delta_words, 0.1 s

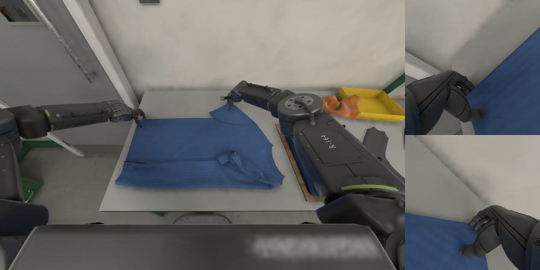R 159 549 601, 0 100 1, 0 -1 100, 41, tips 13 11 105, 18 65 105, 3 65 105, -11 65 102, -23 64 91. L -324 550 474, 0 100 0, 0 0 -100, 39, tips 12 -12 104, 18 -64 105, 4 -64 105, -11 -64 102, -23 -66 92. Base. Head 0 54. Camera 705, 0 82 58, 100 0 0

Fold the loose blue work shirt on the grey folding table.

R down 3 tipaway 0 close 18t500505500i500495500m500496500r500495500l500494500 L left 1 down 2 away 1 tipaway 0 close 19t501495500i500505500m500505500r500505500l500504500 B500500500
